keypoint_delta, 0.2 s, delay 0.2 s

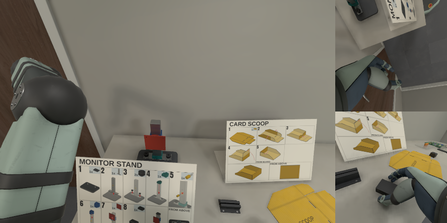R 346 688 179, -32 77 55, 87 1 49, 52, tips 12 7 105, 20 72 105, 5 72 106, -8 34 55. L -447 354 372, -80 49 -35, -37 -86 -36, 17, tips 12 -19 105, 13 -60 105, 6 -37 62, -8 -34 55. Base. Head 9 36. Camera 707, 0 59 80, 100 0 0

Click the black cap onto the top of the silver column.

R500500500508500505492500496t500503500i500494500m500494500r500500499 L500500500t500500500i500500500m500500500r500500500 B500500500 E501500
